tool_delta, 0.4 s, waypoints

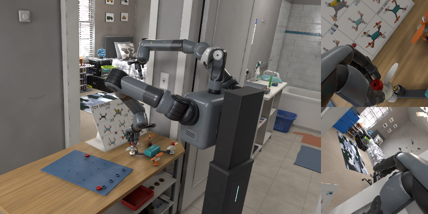R -108 358 1727, 11 90 41, -30 -37 88, 96, tips 17 -13 122, 29 106 123, 6 107 125, -18 107 121. L -106 741 1458, -3 100 1, 52 3 -85, 21, tips 17 -27 124, 25 -65 125, 6 -64 125, -14 -43 56. Base. Camera 828, 3 32 95, 100 -8 0

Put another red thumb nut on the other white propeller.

R501500499t500500500i500500500m500500500r500500500 L501498500500500444513t500506500i501493500m500493500r500501505 B500500500
